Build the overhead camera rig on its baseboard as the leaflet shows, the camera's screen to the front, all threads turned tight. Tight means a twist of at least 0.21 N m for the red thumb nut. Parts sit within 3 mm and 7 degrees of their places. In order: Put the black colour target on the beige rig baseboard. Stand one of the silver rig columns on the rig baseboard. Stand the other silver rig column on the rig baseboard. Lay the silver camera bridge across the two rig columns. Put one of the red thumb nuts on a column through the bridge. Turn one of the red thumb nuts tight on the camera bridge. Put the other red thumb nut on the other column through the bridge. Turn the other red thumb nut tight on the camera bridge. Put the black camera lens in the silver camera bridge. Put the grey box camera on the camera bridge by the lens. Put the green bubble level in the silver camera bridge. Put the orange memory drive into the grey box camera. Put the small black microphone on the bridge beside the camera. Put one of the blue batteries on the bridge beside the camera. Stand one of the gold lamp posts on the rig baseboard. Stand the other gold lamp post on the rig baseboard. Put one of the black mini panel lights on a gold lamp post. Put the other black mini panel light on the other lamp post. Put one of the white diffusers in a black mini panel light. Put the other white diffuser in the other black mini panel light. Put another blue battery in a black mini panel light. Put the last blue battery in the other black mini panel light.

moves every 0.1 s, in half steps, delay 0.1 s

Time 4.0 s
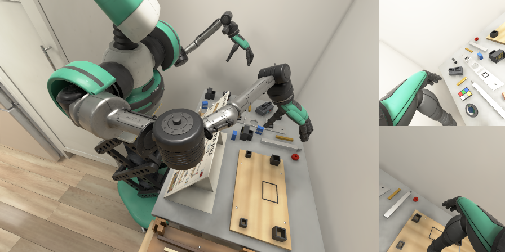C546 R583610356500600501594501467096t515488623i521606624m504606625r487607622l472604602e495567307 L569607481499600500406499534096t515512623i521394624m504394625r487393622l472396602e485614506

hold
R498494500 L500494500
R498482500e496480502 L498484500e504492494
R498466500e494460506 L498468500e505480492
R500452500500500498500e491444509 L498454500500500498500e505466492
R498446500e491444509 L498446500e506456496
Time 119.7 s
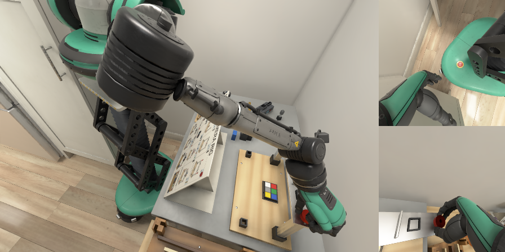C546 R575618288501600499566499424022t515527624i524565626m506563625r490543556l478541551e485527304 L389744468453575455436435459096t515512623i521394624m504394625r487393622l472396602e390611459

R501502502500576500500
R501502502501592502500
R501502502501598502500
R499502503500600500500
R498502501500600500500
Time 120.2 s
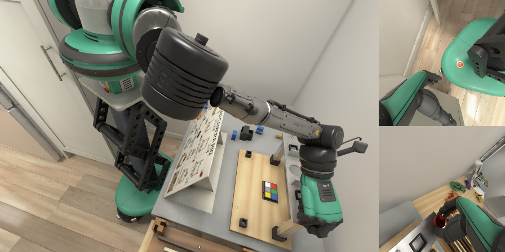C546 R575618288500600499500499400022t515527624i524565626m506563625r490543556l478541551e496532306 L389744468453575455436435459096t515512623i521394624m504394625r487393622l472396602e390611459

R498502501501600502500e573536527
R499502503501600502500
R499502503501600502500
R499504503501600502500
R499504503502598499500t502517495i498489496m500494497
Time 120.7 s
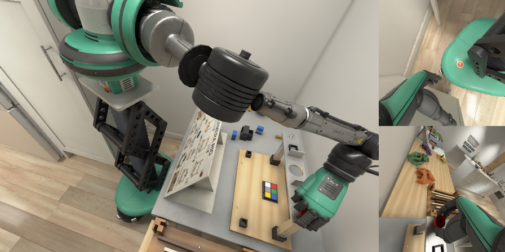C546 R575618288499600500423499436022t515527624i524565626m506563625r490543556l478541551e514540313 L389744468453575455436435459096t515512623i521394624m504394625r487393622l472396602e390611459

R501502502500586500500t501506499i499496499m500498499
R500502500500570500500t500499500i500501500m500501500
R502502499500540500500t500499500i500502500m500502500
R502500499502516499500t500499500i500502500m500502500
R500500500t501499500i500503500m500503500
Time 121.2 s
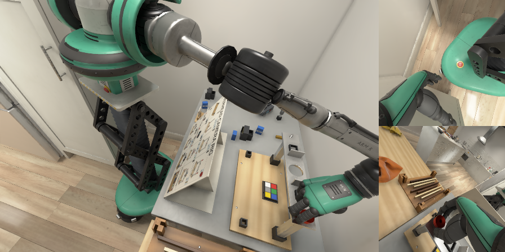C546 R575619288499600500401499488026t515524625i524566625m506564625r490543556l478541551e527544323 L389744468453575455436435459096t515512623i521394624m504394625r487393622l472396602e390611459

Rt501495499i500505500m500507500r500499501l500499501
Ri500505500r500500503l501498503
Rt500496500r500499504l501498505
Rt500500501r500497504l500499504
Rr500498506e503492503
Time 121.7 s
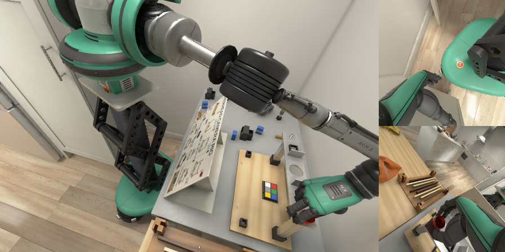C546 R575619288500600500401500489038t515519624i524572625m506571625r490542559l479539554e528544323 L389744468453575455436435459096t515512623i521394624m504394625r487393622l472396602e390611459

Rt500502500l500500502
R500498500r500500504e508486503
Rl501500502e507488508
Rr500500502 Le500500500
Rr500500501l500500502e506490504
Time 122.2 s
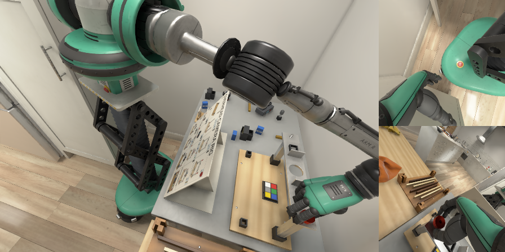C546 R575619288499600500401499489036t515521624i524572625m506572625r490540565l479539557e529541324 L389744468453575455436435458096t515512623i521394624m504394625r487393622l472396602e391611460

Rl500500502 Le497502497
Re506490504
R501500502500500500500 Le496502495
hold
hold
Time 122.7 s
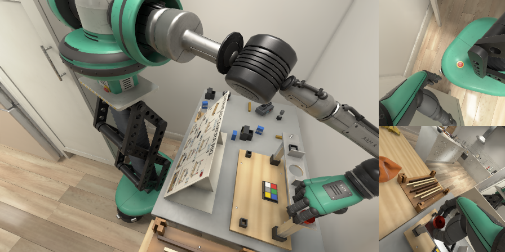C546 R575619289499600500401499489036t515521624i524572625m506572625r490540566l478539560e530540325 L389744468452575455436435459096t515512623i521394624m504394625r487393622l472396602e391611460

hold
R499498498500472500500
R499498498500440500500
R499498498500410500500
R499498498497394499500
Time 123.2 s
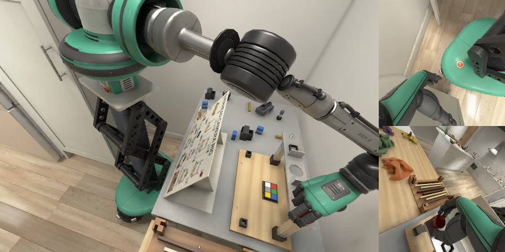C546 R575619288499600500407499463036t515521624i524572625m506572625r490540566l478539560e527537322 L389744468452575455436435459096t515512623i521394624m504394625r487393622l472396602e391611460

R502498499497388499500
R503498501500388500500
R503498501500386500500
R500498500500386500500
R500500500500386500500
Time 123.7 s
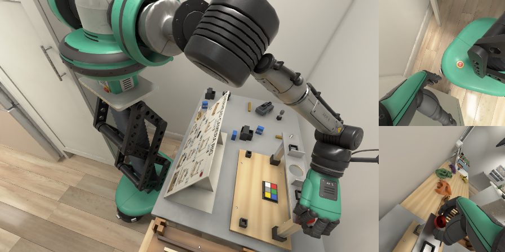C546 R575618288500600500492500400036t515521624i524572625m506572625r490540566l478539560e508520312 L389744468453575455436435459096t515512623i521394624m504394625r487393622l472396602e391611460

R500500500500386500500
R498500501500386500500
R497500499500388500500
R497500499500388500500
R499500498499386498500
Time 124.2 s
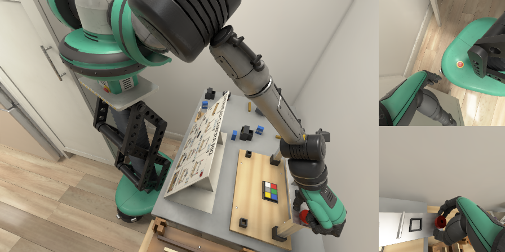C546 R575618289499600500580500440036t515521624i524572625m506572625r490540566l478539560e496511311 L389744468453575455436435459096t515512623i521394624m504394625r487393622l472396602e391611460

R501498497499386498500
R502500499500388500500
R499500498501388502500
R499500498503386501500
R499500496503386501500
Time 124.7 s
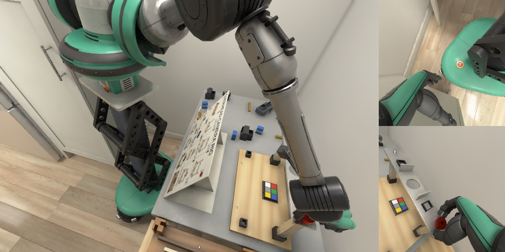C546 R575618289500600499593500536036t515521624i524572625m506572625r490540566l478539560e510511316 L389744468453575455436435459096t515512623i521394624m504394625r487393622l472396602e391611460

R499500496501390502500t500503500i500497500m500498500
R499500498500404500500t500505500i500495500m500496500
R502500499500422500500i500495500
R504500500500454500500t500504500i500495500m500496500
R504500500500486500500t499500500i500499500m500501500
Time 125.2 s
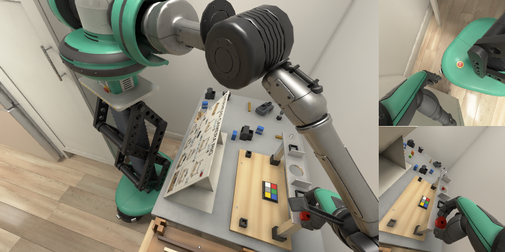C546 R575618288500600500543500590028t516525625i524567625m506568625r490540566l478539560e520529318 L389744468453575455436435459096t515512623i521394624m504394625r487393622l472396602e391611460

R502500499500526500500t501515496i499493498m500494498r500500499l500500499
R500500500500558500500t502530489i498487495m500487495r500500497l501500497
R500498500500584500500t505539483i497482493m499482492
R503496501500600500500r500500497
R503496501500608500500i497481493m499481492r500500497l501500498
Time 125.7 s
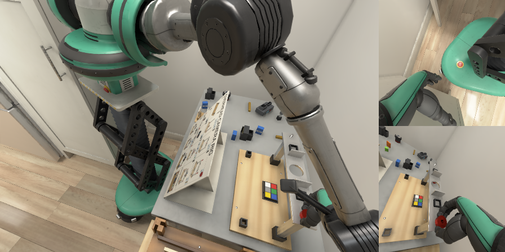C546 R575619288500600500582500557022t515529624i524565625m505567624r490540563l479539557e513516316 L389744468453575455436435459096t515512623i521394624m504394625r487393622l472396602e391611460

R503496501499610498500l501500498
R502496499499610498500t504533486i497483494m501483493r500500497l500500498
R501496497501610497500t504530488i497485495m501484494r500500497l500500498
R499496498502610499500t503528490i497487496m501485495l500500498e424512466
R497498499500610500500t503526491i497487496m500486495r500501497l500501498e432538460
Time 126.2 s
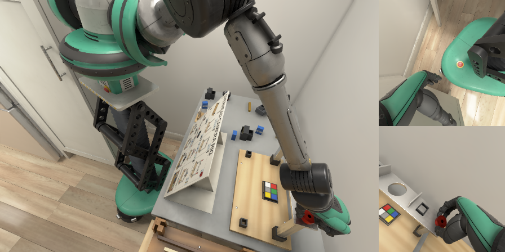C546 R575619288500600500596500474022t515529624i525564625m506567625r490540559l479539554e503507315 L389744468453575455436435459096t515512623i521394624m504394625r487393622l472396602e391611460

R497498499500610500500t503524491i497488496l500501498
R502498499500610500500t503522492i497489496m500487495
R504498500500610500500t503521493i498490497m500488495r499501499l500501499
R503498501500610500500t503520494
R500498500500610500500m500489496r500501499l500501499
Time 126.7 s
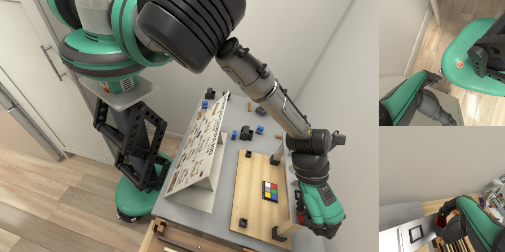C546 R575618288500600500533500406023t515528624i524564625m506567625r490541557l478541552e498516310 L389744468453575455436435459096t515512623i521394624m504394625r487393622l472396602e390611459

R500498500500610500500r500502499
R501498502501610502500
R501500502503610501500t503522493m500489496
R503500501502610499500
R503500501500610500500t503523492i497489496m500488495
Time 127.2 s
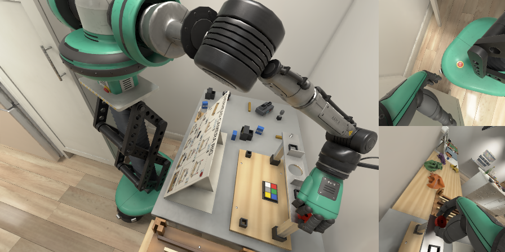C546 R575618288500600500441501419023t515528624i525564625m506567625r490543556l478541551e515526314 L389744468453575455436435459096t515512623i521394624m504394625r487393622l472396602e390611459

R501500502500610500500
R498500501501606502500t502518495i498491498m500491497
R498500501502590499500t501506498i500497499m500497499
R501500502502572499500t500499500i501501500m500501500
R503498501499544498500i500501500m500501500
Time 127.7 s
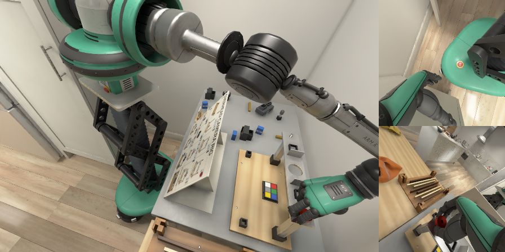C546 R575619288500600500400500495024t515527624i525565625m505567625r490543556l478541551e530539325 L389744468453575455436435459096t515512623i521394624m504394625r487393622l472396602e390611459

R505498502499518498500t500499500i500502500m500502500
Rt500498500i500503500m500502500
Rt500496500i500504500m500504500
Ri500504500m500503500
Rm500501500
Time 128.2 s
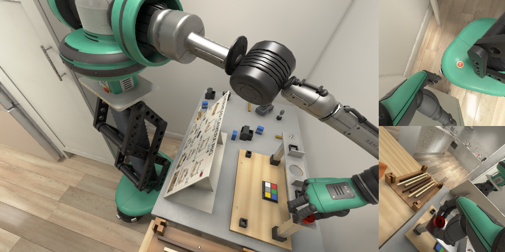C546 R575618288500600500400500509033t515523624i525570625m505572625r490543556l478541551e534544330 L389744468453575455436435459096t515512623i521394624m504394625r487393622l472396602e390611459

Ri499501500m501499500r500499502l501498503
Ri499501500m501499500r500498506l501498505
R499500498500496500500m501500500r500498504l500499504
R497500499501474502500r500497504l500499502
R497500499501448502500r500498503l500500502
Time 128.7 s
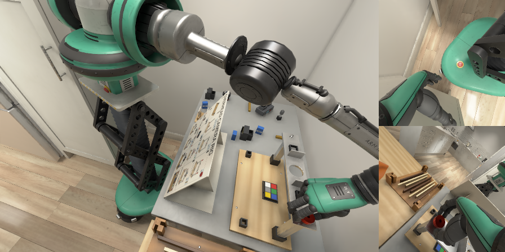C546 R575619288500600500400500506035t515522624i524572625m506571625r490541561l478540555e534544330 L389744468453575455436435459096t515512623i521394624m504394625r487393622l472396602e390611459

R500498500500422500500r500499503
R502498499497402499500r500500502
R503496501497392499500r500500502l500500502
R501498502499392498500r500500502
R501498502500392500500
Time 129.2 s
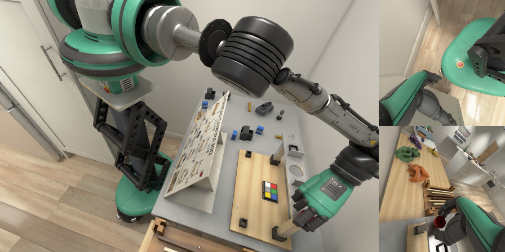C546 R575618288500600500425500434035t515522624i524572625m506572625r490539564l478539558e522532318 L389744468453575455436435459096t515512623i521394624m504394625r487393622l472396602e390611459

R500500500498392501500r500501501l501500501e437452471
R500500500498392501500l501500501
R498500501500392500500
R498500501500392500500
R498500501500392500500
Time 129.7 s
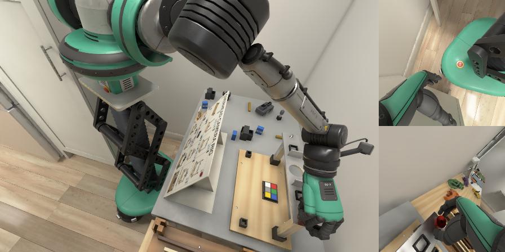C546 R575618288500600500512500401035t515522624i524572625m506572625r490540566l479539559e506519312 L389744468453575455436435459096t515512623i521394624m504394625r487393622l472396602e391611459

R497500499500392500500
R497500499500392500500
R497502499500392500500
R499502496499392498500
R500500496499392498500
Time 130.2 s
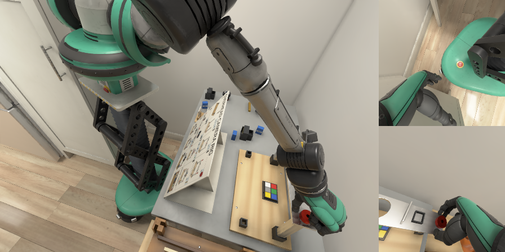C546 R575618289499600500588501453035t515522624i524572625m506572625r490540566l479539559e496510311 L389744468453575455436435459096t515512623i521394624m504394625r487393622l472396602e391611459

R501498497500392500500
R499500498501392502500
R499502496501392502500
R499502496500392500500
R499500496502394499500t500502500i500499500m500498500
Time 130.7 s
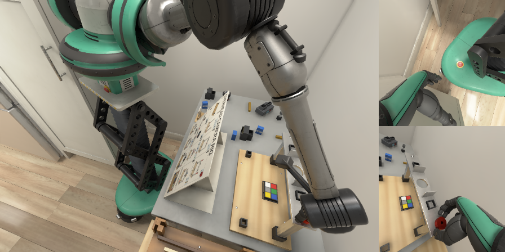C546 R575618289500600499584500555035t515522624i524572625m506572625r490540566l479539559e513515316 L389744468453575455436435459096t515512623i521394624m504394625r487393622l472396602e391611459

R501500497501406502500t500505500i500496500m500496500
R503500501501424502500m500496500
R503500503500454500500t500504500i500496500m500496500
R503500501500484500500t500499500i500496500m500496500
R500500500500522500500i500496500m500495500
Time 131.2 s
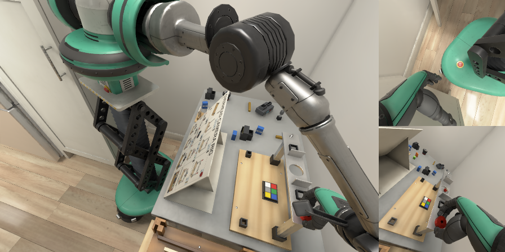C546 R575618288500600500542500591027t515526624i524567625m506568625r490540566l479539559e521529318 L390744468452575455436435459096t515512623i521394624m504394625r487393622l472396602e391611459

R500500500500554500500t500505499i499499500m500498499
R499498498500582500500t502523494i498493498m500493497r500501498l500500499
R502498499500598500500t504537486i498487495m499487494r500500497l500500497
R502496499502608499500t505538483i498483494m499482492
R503496501501610497500t504536485m499481492r500500497
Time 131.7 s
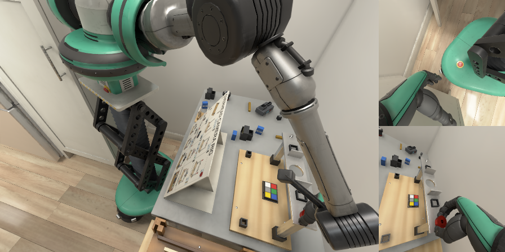C546 R575619288499600500591500541021t516529624i524564625m506567625r490540563l479539557e512513316 L389744468453575455436435459096t515512623i521394624m504394625r487393622l472396602e391611459

R502496499499610498500t503533486r500500497l501501498
R502496499499608498500t503530488i498486495m499482493l501501498
R497498499500608500500t503527490i498488496m499485494r500500497l501501498e422508466
R496498500501610502500t502523492i498490497m499487495l500500498e428536460 Le501500502
R499498498500610500500t502521493i498491497m499488495r500501497l500500498
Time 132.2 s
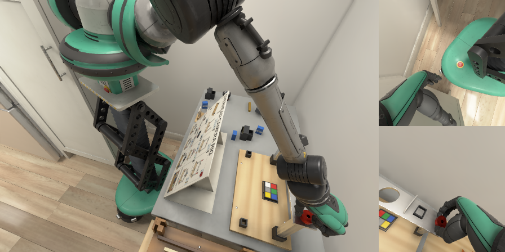C546 R575619288499600501586501449022t515529624i524564625m506567625r490540560l479540554e496510311 L389744468453575455436435459096t515512623i521394624m504394625r487393622l472396602e390611459

R502498499499610498500t502519494i498492498l500500498
R504498500499608498500t502518495i499493498m500489496
R503498501500608500500r499501498l500501499
R503498501501610502500l500501499
R502500499501610502500t501518494r499501499
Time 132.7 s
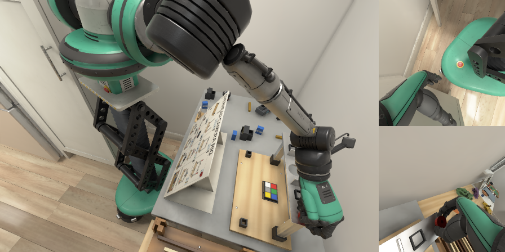C546 R575619288501600500517500401022t516528624i524564625m506567625r490541557l479541552e500518310 L389744468453575455436435459096t515512623i521394624m504394625r487393622l472396602e391611460

R502500499500610500500r500502499l500501499
R503500501500610500500t501517495
R503500501500610500500t501518495
R503500501502608499500t502520494i498492498m499488496
R501500502502608499500
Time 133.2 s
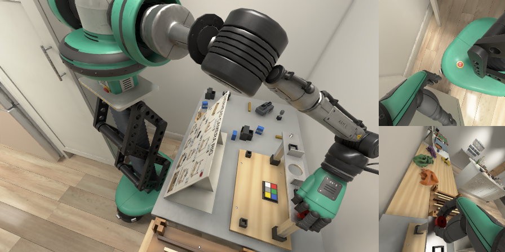C546 R575619288500600500428500431022t515528624i524564625m506567625r490543556l478542551e518529316 L389744468453575455436435459096t515512623i521394624m504394625r487393622l472396602e391611460

R500500500501606502500t501516495i499493498m500490496
R501500502501592502500t500506499i500497499m500496499
R501500502500576500500t500499500i501500500m501501500
R503498501499548498500t500499500i500502500m500502500
R504498500499520498500t500499500i500503500m500502500
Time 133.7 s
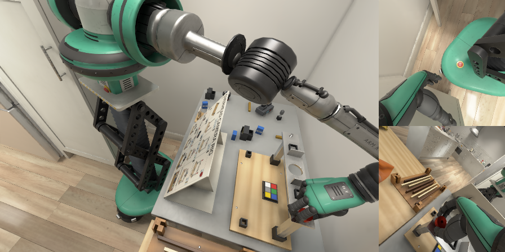C546 R575619288500600500400500507026t515526625i524565625m507568626r490543556l478542551e534544330 L389744468453575455436435459096t515512623i521394624m504394625r487393622l472396602e391611460

Rt500498500i500503500m500502500
Rt500495500i500505500m500504500r500499501l500500501
Ri500505500r500498504l500498504
Rt500497500m500502500r500499503l500499503
Rr500498506l500499504
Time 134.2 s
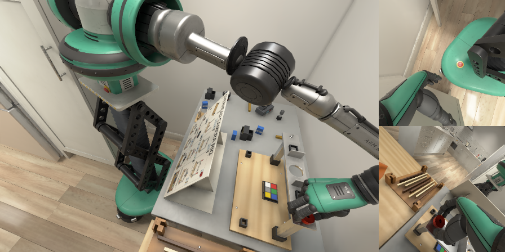C546 R575619288500600500400500509036t515521625i524571625m507572626r490542559l478541554e535545331 L389744468453575455436435459096t515512623i521394624m504394625r487393622l472396602e391611460

R497502499500482500500r500500504
R497502499500458500500r500500504l501498504
R500498500500432500500t500501500r500500503l501498503
R502496499500410500500l501499503
R502496499500396500500r500500502
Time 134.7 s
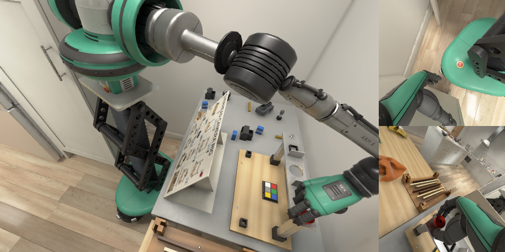C546 R575619288500600500403500474036t515521625i524572625m507572626r490541564l479539558e529539324 L389744468453575455436435459096t515512623i521394624m504394625r487393622l472396602e391611460

R501498502499390498500r500500502
R501500502497390499500l500500501
R501500502498392501500r500499501
R501500502498392501500
R498500501500392500500
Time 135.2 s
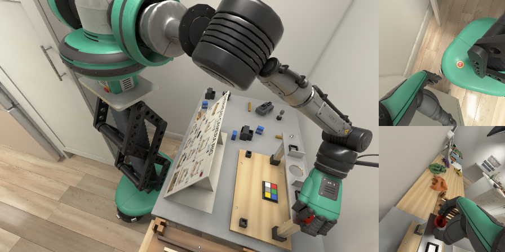C546 R575619288500600500466500406035t515522625i524572625m507572626r490540566l479539560e514525314 L389744468453575455436435459096t515512623i521394624m504394625r487393622l472396602e391611460

R498500501500392500500
R498498501500392500500
R497500499500392500500
R497500497500392500500
R497502499500392500500
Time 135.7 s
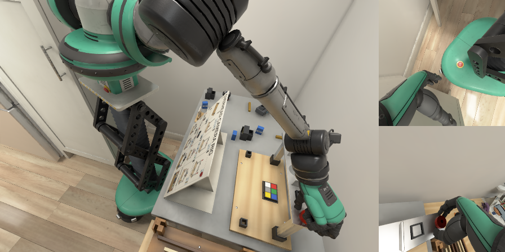C546 R575619289499600500558501419035t515522625i524572625m507572626r490540566l479539560e499514311 L389744468453575455436435459096t515512623i521394624m504394625r487393622l472396602e391611460

R497502499500392500500
R501500497499392498500
R503498497499392498500
R501500497500392500500
R499502496501392502500
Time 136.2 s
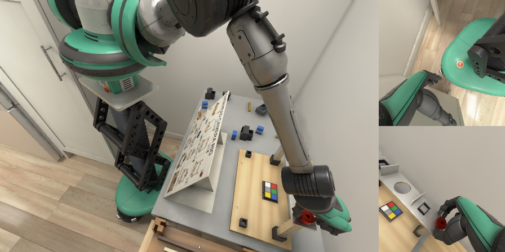C546 R575618289500600499600500502035t515522625i524572625m507572626r490540566l479539560e504507316 L389744468453575455436435459096t515512623i521394624m504394625r487393622l472396602e391611460

R499502496501392502500
R499500496501394502500
R499500498500402500500t500505500i500496501m500494500
R502500499500414500500
R503500501501440502500t500505500i499495500m500494500
